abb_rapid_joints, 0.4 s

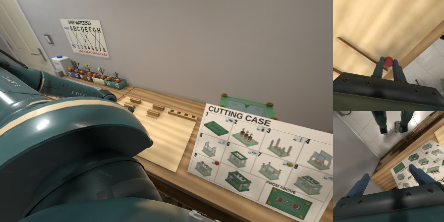R joints 131 39 -94 114 -52 97 -104, 329 -126 383, 0 0 -100, 0 100 0, 110. L joints 58 122 -99 114 -89 51 -44, 151 561 55, 0 1 -100, -58 -81 -1, 24. Torso joints 483. Base. Head 53 38. Camera 81 68 543, 47 62 -62, 80 -61 0
T_ROB_R: MoveAbsJ [130.7,39.2,-93.9,113.9,-52.2,97.1,-103.9], vmax, fine, tool0;
T_ROB_R: g_MoveTo 110.0;
T_ROB_L: MoveAbsJ [58.3,121.8,-98.6,114.3,-89.1,50.6,-44.4], vmax, fine, tool0;
T_ROB_L: g_MoveTo 24.0;
Set_torso [483.1];
Set_base [0.0,0.0,0.0];
Set_head [52.7,38.4];

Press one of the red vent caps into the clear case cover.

T_ROB_R: MoveAbsJ [130.7,39.3,-93.8,114.1,-52.2,97.1,-103.9], vmax, fine, tool0;
T_ROB_L: MoveAbsJ [58.3,121.9,-98.6,114.5,-89.2,50.6,-44.3], vmax, fine, tool0;
T_ROB_L: g_MoveTo 1.7;
Set_base [2.6,-3.5,-4.6];
